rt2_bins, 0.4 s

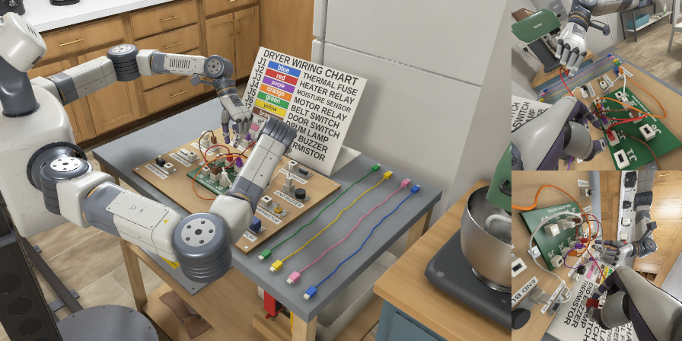R 609 -254 151, 75 13 -64, -17 98 0, 5, tips 16 32 125, 16 59 125, 7 44 66, -10 42 59, -22 41 53. L 557 -71 97, -23 -8 -97, -17 98 -4, 10, tips 15 -29 125, 15 -64 125, 6 -43 73, -10 -39 65, -21 -39 59. Base. Camera -27 -1065 789, 46 68 -57, 82 -57 -2

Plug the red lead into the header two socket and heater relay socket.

0 152 175 125 128 128 128 255 128 129 127 128 128 128 128 128 128 128 128 128 128 128 128 153 179 140 131 137 126 229 128 128 128 128 128 128 128 128 128 128 128 128 128 128 128 128 128 128
